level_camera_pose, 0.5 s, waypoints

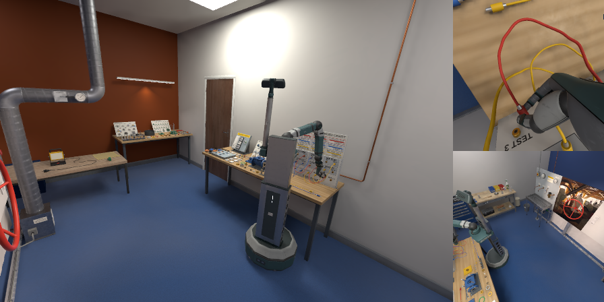R 1119 798 1902, 81 56 -18, -47 79 39, 3, tips 15 35 124, 16 59 125, 7 45 62. Base. Camera 1711, 2 28 96, 100 -5 0
R780699726581556482453579539003t500500500i500500500m500500500 B500500500

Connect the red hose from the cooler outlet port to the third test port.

R782709727581556483453579539000t501508498i501492498
